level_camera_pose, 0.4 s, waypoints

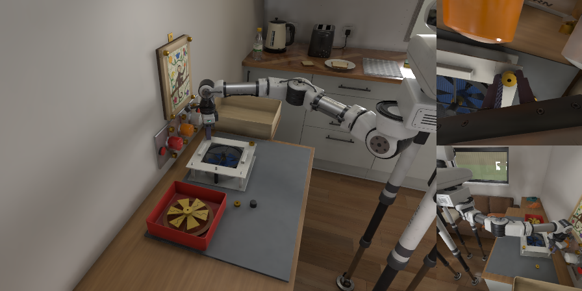R -47 697 1091, 0 100 0, -15 0 99, 24. Base. Camera 798, 0 57 82, 100 0 0
R488674523500600500485500599024 B500500500

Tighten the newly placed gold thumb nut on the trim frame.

R488674523500600500485500599039
